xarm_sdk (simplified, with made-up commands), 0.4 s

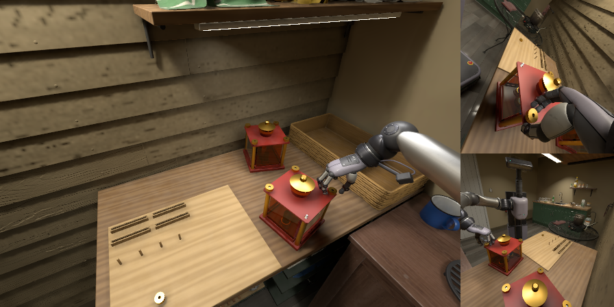R 527 -302 156, -1 -2 -100, 16 99 -2, 31, tips 12 18 105, 20 61 106, 6 61 105, -9 34 55. Base. Camera 137 -5 593, 79 -2 -61, -2 -100 0
arm.set_servo_cartesian([527.2, -302.5, 156.1, -179.0, -0.3, 171.1])
arm.set_gripper_position(326)
arm.move_thumb(12.4, 17.6, 104.5)
arm.move_index(20.3, 61.5, 105.8)
arm.move_middle(5.6, 60.8, 105.2)
arm.move_ring(-8.7, 34.0, 55.4)
base.move(0.0, 0.0, 0.0)

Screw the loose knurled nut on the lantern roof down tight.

arm.set_servo_cartesian([527.8, -300.6, 156.4, -179.6, -0.3, 191.6])
arm.set_gripper_position(155)
arm.move_thumb(12.4, 25.8, 104.5)
arm.move_index(20.4, 49.7, 104.9)
arm.move_middle(5.6, 52.3, 105.3)
arm.move_ring(-8.8, 34.0, 55.5)
